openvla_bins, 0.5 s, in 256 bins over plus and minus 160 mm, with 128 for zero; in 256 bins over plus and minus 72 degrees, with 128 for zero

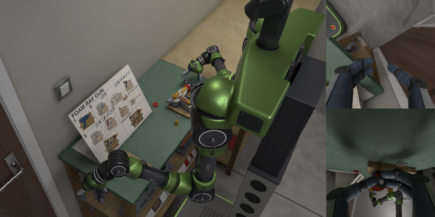R 151 -130 1828, -34 94 -6, 94 33 -7, 10, tips 0 -14 128, 12 10 129, -12 16 131. L -283 341 1236, -28 63 72, -89 11 -45, 30, tips 0 24 146, 12 -24 146, -12 -23 146. Base. Camera 1281, 3 -68 -73

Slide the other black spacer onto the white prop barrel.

121 137 120 128 128 128 0 128 128 128 128 128 128 128 128 128 128 128 128 128 128 128 62 128 128 128 128 128 128 128 128 128 128 128 128
